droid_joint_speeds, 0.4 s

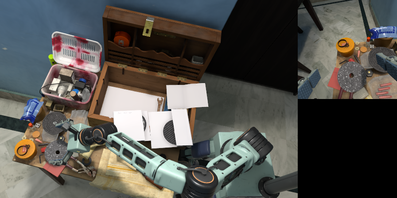R joints 142 -61 113 88 -80 -37 -63, 786 -35 159, 72 -7 -69, -5 -100 5, 134. Torso joints 338. Camera 538 290 1240, -11 -44 -89, -99 2 11

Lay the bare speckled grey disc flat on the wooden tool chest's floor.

[0.00, 0.03, 0.01, 0.00, -0.05, 0.01, 0.02, 0.03, -0.071]
